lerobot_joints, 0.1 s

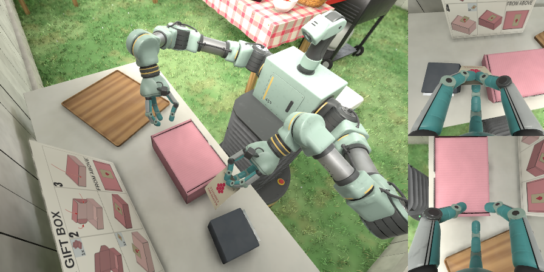R joints 104 37 -79 78 -98 106 -134, 568 -145 951, 6 49 -87, 84 -49 -22, 39, tips 0 -29 147, 24 13 146, -24 13 146. L joints 105 47 -73 124 -139 106 -27, 526 166 976, 68 -17 -72, 19 -90 39, 1, tips 0 7 146, 7 -4 146, -10 -6 145. Torso joints 151. Base. Camera 781 298 1534, -41 -43 -81, -81 58 10
{"right_j1.pos": 103.8, "right_j2.pos": 37.3, "right_j3.pos": -79.0, "right_j4.pos": 77.5, "right_j5.pos": -97.9, "right_j6.pos": 106.0, "right_j7.pos": -134.4, "right_grip.pos": 28, "right_thumb_x.pos": 0.0, "right_thumb_y.pos": -28.8, "right_thumb_z.pos": 146.6, "right_index_x.pos": 23.5, "right_index_y.pos": 13.4, "right_index_z.pos": 146.1, "right_middle_x.pos": -23.5, "right_middle_y.pos": 13.4, "right_middle_z.pos": 146.1, "left_j1.pos": 105.1, "left_j2.pos": 46.6, "left_j3.pos": -72.8, "left_j4.pos": 123.8, "left_j5.pos": -139.4, "left_j6.pos": 106.4, "left_j7.pos": -26.5, "left_grip.pos": 1, "left_thumb_x.pos": 0.0, "left_thumb_y.pos": 6.5, "left_thumb_z.pos": 145.6, "left_index_x.pos": 7.3, "left_index_y.pos": -4.1, "left_index_z.pos": 145.8, "left_middle_x.pos": -9.6, "left_middle_y.pos": -5.5, "left_middle_z.pos": 144.8, "t1.pos": 150.8, "forward.pos": 0.0, "left.pos": 0.0, "turn_left.pos": 0.0}

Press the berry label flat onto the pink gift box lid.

{"right_j1.pos": 103.0, "right_j2.pos": 36.4, "right_j3.pos": -78.6, "right_j4.pos": 78.0, "right_j5.pos": -98.1, "right_j6.pos": 104.9, "right_j7.pos": -132.9, "right_grip.pos": 18, "right_thumb_x.pos": 0.0, "right_thumb_y.pos": -26.8, "right_thumb_z.pos": 146.6, "right_index_x.pos": 23.5, "right_index_y.pos": 13.4, "right_index_z.pos": 147.0, "right_middle_x.pos": -23.5, "right_middle_y.pos": 13.4, "right_middle_z.pos": 147.1, "left_j1.pos": 107.4, "left_j2.pos": 35.9, "left_j3.pos": -75.7, "left_j4.pos": 121.6, "left_j5.pos": -143.9, "left_j6.pos": 111.1, "left_j7.pos": -19.1, "left_grip.pos": 0, "left_thumb_x.pos": 0.0, "left_thumb_y.pos": 4.7, "left_thumb_z.pos": 144.7, "left_index_x.pos": 3.9, "left_index_y.pos": -2.6, "left_index_z.pos": 143.9, "left_middle_x.pos": -8.7, "left_middle_y.pos": -5.2, "left_middle_z.pos": 144.3, "t1.pos": 150.8, "forward.pos": -0.1, "left.pos": 0.0, "turn_left.pos": 0.0}
